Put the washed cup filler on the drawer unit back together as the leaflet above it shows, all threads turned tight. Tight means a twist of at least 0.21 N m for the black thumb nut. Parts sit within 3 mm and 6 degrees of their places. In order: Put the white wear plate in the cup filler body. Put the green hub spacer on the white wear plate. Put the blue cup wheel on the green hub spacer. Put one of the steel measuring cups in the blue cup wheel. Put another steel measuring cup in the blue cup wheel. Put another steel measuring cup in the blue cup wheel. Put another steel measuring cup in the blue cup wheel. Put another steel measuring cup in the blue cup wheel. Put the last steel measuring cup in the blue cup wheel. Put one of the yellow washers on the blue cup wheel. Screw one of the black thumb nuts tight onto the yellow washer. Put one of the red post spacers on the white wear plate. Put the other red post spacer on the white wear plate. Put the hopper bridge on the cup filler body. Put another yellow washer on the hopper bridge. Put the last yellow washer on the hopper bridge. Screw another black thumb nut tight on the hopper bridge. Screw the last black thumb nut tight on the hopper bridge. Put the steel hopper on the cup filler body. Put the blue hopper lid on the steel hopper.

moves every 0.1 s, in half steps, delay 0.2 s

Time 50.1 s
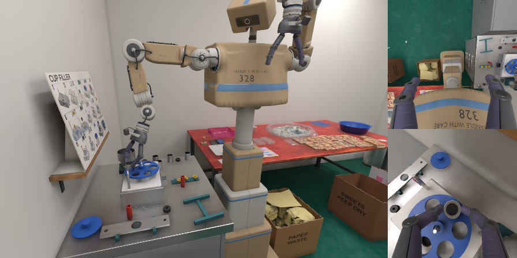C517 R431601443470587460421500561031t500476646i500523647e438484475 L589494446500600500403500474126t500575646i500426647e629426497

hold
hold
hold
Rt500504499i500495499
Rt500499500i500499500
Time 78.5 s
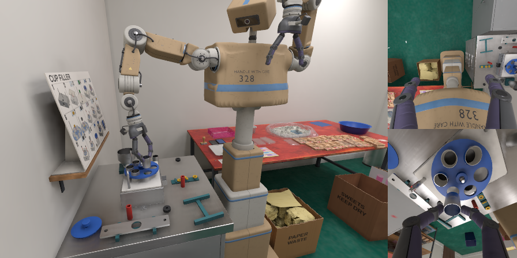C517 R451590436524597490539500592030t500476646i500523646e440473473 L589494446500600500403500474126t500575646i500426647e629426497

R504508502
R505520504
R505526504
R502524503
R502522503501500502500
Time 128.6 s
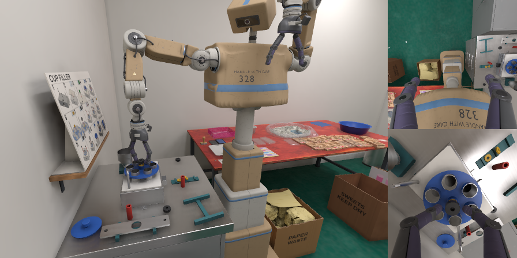C517 R443598445500600500597500475039t500472646i500528647e440477470 L589494446500600500403500474126t500575646i500426647e629427497

R502498503500388500500
R502496503501390502500
R502496503501390502500
R501496502500388500500
R500498503500388500500
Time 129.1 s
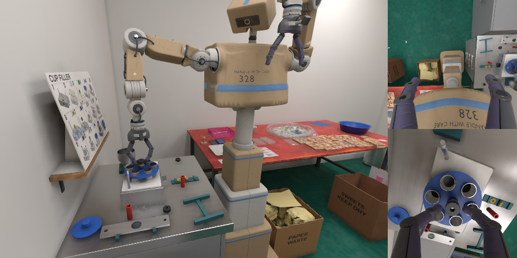C517 R443598445499600500579500561039t500472646i500528647e441476468 L589494446500600500403500474126t500575646i500426647e629427497

R502498503500390500500
R502496503500388500500e508494484
R502496503500390500500
R502496503500390500500
R501498502500388500500
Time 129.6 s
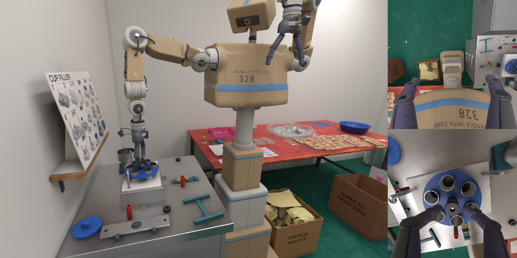C517 R443598445499600500491500600039t500472646i500528647e443475465 L589494446500600500403500474126t500575646i500426647e629427497

R500498503500390500500
R500496503500388500500
R502496503500388500500
R502496503500396500500
R502496503500434500500
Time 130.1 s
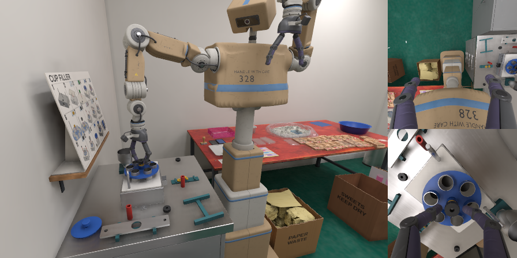C517 R443598445499600500411499545039t500472646i500528647e445473461 L589494446500600500403500474126t500575646i500426647e629427497

hold
hold
Rt500505500i500495500
hold
Rt500505500i500495500
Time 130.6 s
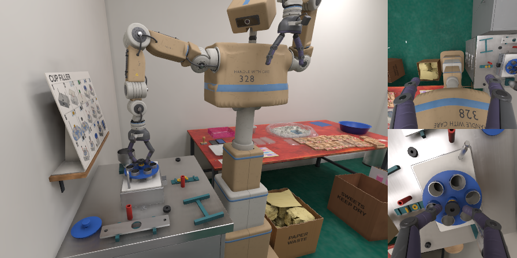C517 R443598445499600500400499507039t500472646i500528647e446473459 L589494446500600500403500474126t500575646i500426647e629427497

Rt500505500i500495500
Rt500505500i500495500
Rt500505500i500495500
Rt500503499i500496499
Rt500507497i500488496
Rt500512495i500481492
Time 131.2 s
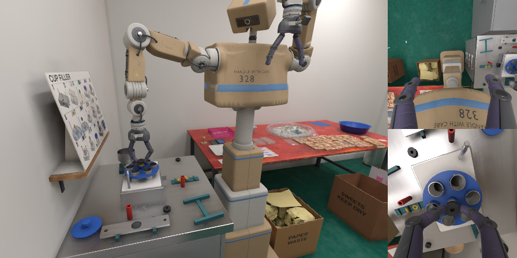C517 R443598445499600500400499508023t500480646i500520647e446473459 L589494446500600500403500474126t500575646i500426647e629427497

Rt500513495i500480492
R501496502500506500500t500514495e500502497
R501496502500544500500e498502501
R502496503498584501500
R501496504497606500500
R500496503499610498500
R500496503500612500500
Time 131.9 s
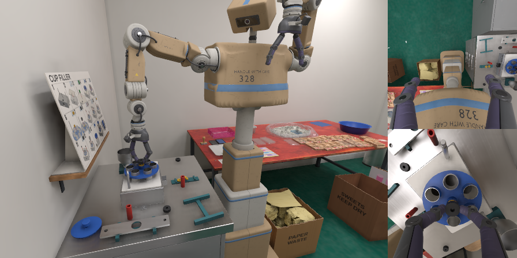C517 R443598445499600500411499545022t500481646i500520646e445473460 L589494446500600500403500474126t500575646i500426647e629427497

R502496503500612500500
R502496503500610500500
R502496503500610500500
R502496503500612500500
R502496503498610501500
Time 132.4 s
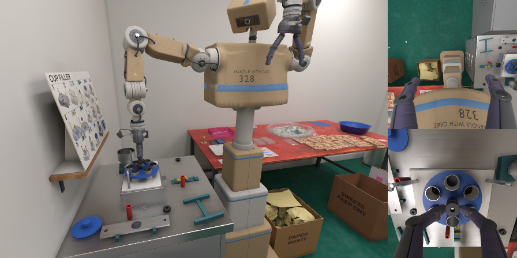C517 R443598445500600500490500600022t500481646i500520646e443474465 L589494446500600500403500474126t500575646i500426647e629427497

R502496503498612501500
R502496503500610500500
R501496502500608500500
R501496502500610500500
R502496503500612500500
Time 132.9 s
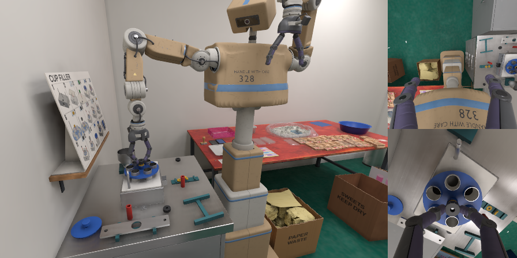C517 R443598445499600500578501562022t500481646i500520646e441476468 L589494446500600500403500474126t500575646i500426647e629427497

R502496503500612500500
R501496502498610501500
R501496502498612501500
R501496502497612500500
R501496502499612498500
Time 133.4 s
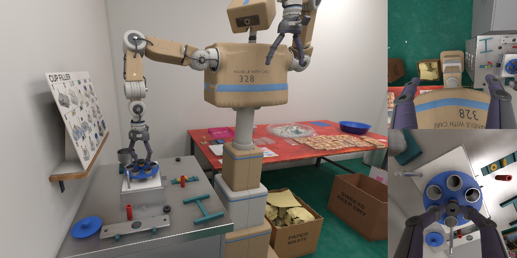C517 R443598445499600500595501468022t500481646i500520646e440478470 L589494446500600500403500474126t500575646i500426647e629427497

R501496502500610500500
R501496502500608500500
R501496502498612501500
R501496502498612501500
R501496502500610500500
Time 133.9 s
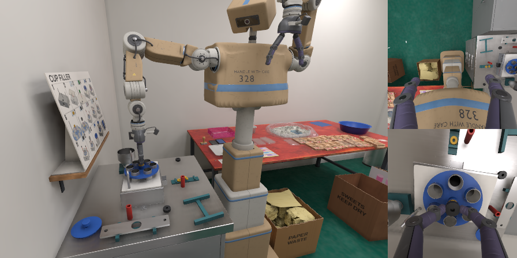C517 R443598445499600500524501403022t500481646i500519646e439479472 L589494446500600500403500474126t500575646i500426647e629427497

R501496502499610498500
R501496502497612500500
R501496502498602501500
R501496502500566500500
R501496502500528500500
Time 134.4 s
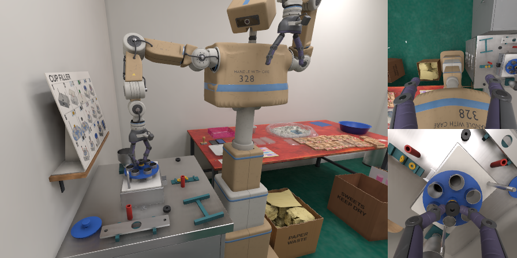C517 R443598445500600500432500427022t500480646i500519646e439480473 L589494446500600500403500474126t500575646i500426647e629427497

hold
hold
R501496502500502500500t500510496i500485495
R501496502500498500500t500503499i500495499
R501496502500460500500t500499500i500501500
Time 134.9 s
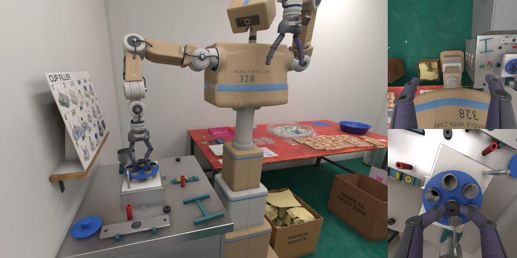C517 R443598445500600500418500442022t500480646i500519646e439480473 L589494446500600500403500474126t500575646i500426647e629427497

R502496503500416500500t500497500i500503500
R502498503500392500500t500496500i500505500
R501498504500386500500t500493500i500507500
R501496504500388500500
R501496504500388500500t500497500i500503500
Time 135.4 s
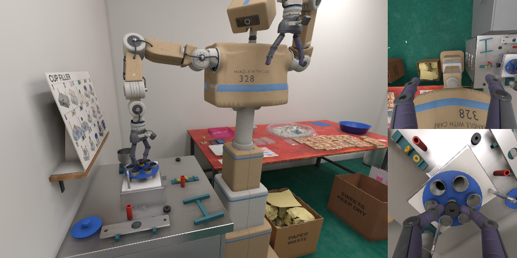C517 R443598445500600500473500404033t500474646i500524647e439480473 L589494446500600500403500474126t500575646i500426647e629427497

R502496503500388500500
R502496503500390500500t500501500e504494489
R502498503500388500500
R502498503500388500500
R501496502500388500500
